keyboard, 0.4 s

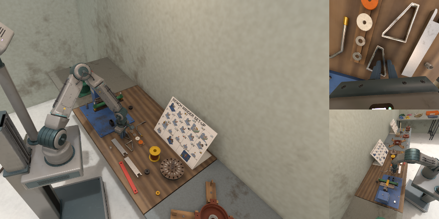R -195 1199 982, 0 100 0, -44 0 -90, 17. Base. Camera 2033, 6 68 73, 100 -9 0

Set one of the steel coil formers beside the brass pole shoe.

> d1 x17
